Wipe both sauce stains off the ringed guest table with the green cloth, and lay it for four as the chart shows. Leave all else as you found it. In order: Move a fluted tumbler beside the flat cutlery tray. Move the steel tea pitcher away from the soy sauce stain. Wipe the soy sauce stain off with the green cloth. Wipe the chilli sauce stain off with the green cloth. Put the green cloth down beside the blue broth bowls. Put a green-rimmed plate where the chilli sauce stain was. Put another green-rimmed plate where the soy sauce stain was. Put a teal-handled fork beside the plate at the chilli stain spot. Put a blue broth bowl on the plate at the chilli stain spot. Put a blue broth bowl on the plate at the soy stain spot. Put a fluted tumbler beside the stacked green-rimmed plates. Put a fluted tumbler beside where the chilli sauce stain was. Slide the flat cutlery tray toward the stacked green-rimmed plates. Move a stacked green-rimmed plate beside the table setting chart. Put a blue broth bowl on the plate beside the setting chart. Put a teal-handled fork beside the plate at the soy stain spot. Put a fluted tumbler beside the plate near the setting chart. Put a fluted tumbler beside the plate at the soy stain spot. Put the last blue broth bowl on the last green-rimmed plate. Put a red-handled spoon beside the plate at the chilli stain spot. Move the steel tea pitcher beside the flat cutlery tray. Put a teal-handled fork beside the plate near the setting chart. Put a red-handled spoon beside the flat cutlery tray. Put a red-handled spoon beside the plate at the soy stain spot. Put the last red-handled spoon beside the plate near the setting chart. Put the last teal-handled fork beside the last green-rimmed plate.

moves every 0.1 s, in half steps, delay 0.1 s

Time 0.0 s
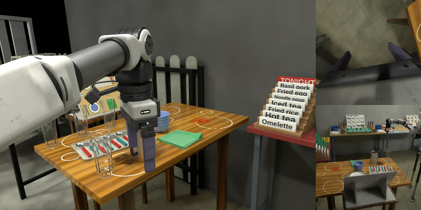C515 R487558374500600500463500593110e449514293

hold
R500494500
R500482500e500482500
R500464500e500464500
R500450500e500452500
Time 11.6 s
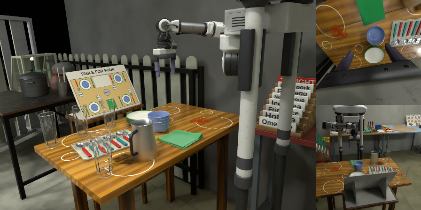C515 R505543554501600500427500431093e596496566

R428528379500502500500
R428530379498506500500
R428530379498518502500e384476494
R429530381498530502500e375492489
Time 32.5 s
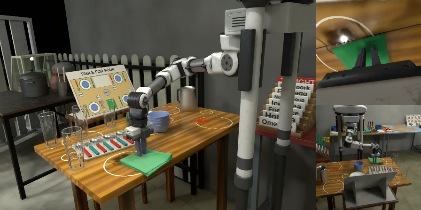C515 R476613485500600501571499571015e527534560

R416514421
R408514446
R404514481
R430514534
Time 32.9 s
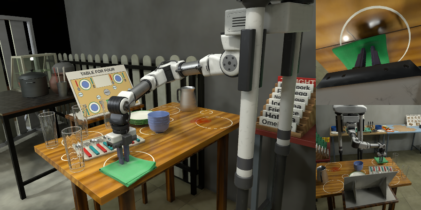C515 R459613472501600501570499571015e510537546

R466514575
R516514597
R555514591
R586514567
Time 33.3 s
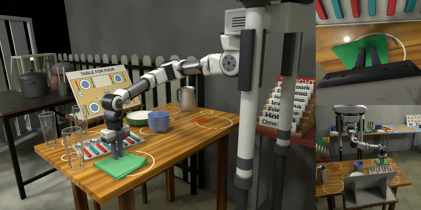C515 R455613485500600500570500571015e512536549

R595514531
R578514477
R545514431
R495514408
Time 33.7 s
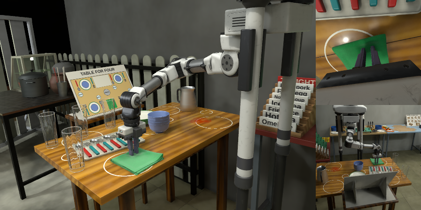C515 R470613488499600500571501571015e525534559

R453514410
R420514433498500498500
R408514461
R421514515
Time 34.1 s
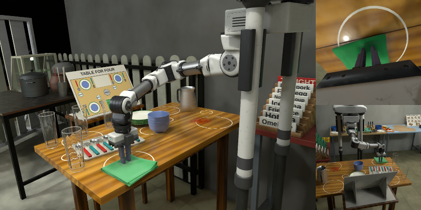C515 R460613473500600500571500571015e511537547

R450514564
R499514595
R544514595e574504564
R579514576
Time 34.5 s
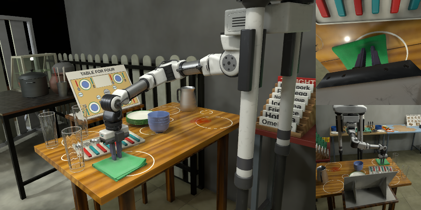C515 R454613484500600499570501571015e511536548

R594514547
R586514494
R561514445
R512514413
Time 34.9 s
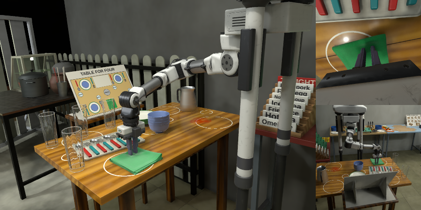C515 R469613489499600500571501571015e525536559

R467514408
R428514421
R412514446
R415514500
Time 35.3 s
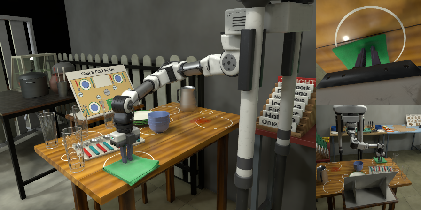C515 R462613473500600500571500571015e513538549

R434514550
R482514585
R530514595
R571514585
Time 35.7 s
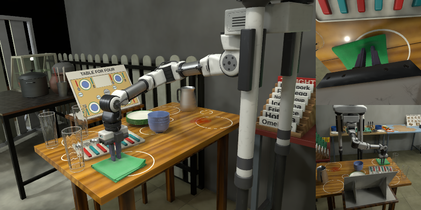C515 R453613482500600499570501571015e511537547

R592514566
R601514530
R604514509
R603514530
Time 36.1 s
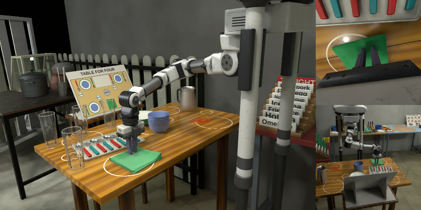C515 R470613492499600499571501571015e526535559

R601514571
R597514601
R594514610
R593514612
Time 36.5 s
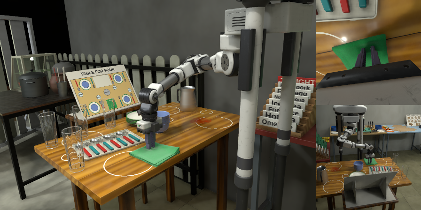C515 R489613506499600499571501571015e546532569

R593516612
R596516610
R595514604
R581516586
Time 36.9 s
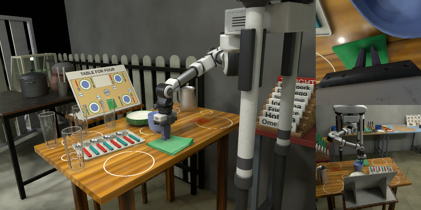C515 R506613526499600499571502571015e575524573

R562516564
R536516537
R519516518
hold
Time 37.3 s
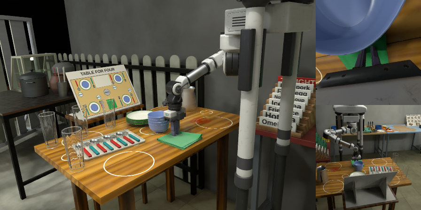C515 R516613536499600499570502571015e592518571

hold
hold
R523516523
R545516546
R573516574
